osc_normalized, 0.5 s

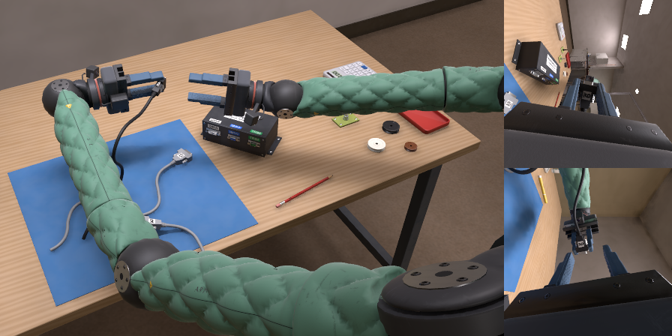R 921 264 205, 38 92 11, -26 -1 96, 54. L 975 333 201, -1 -100 -1, -26 0 97, 31. Camera -109 539 948, 68 -28 -68, -36 -93 2

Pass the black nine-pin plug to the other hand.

[0.079, 0.165, -0.064, -0.005, -0.013, 0.002, 0.16, 0.000, -0.001, 0.000, 0.000, 0.000, 0.000, 0.62]
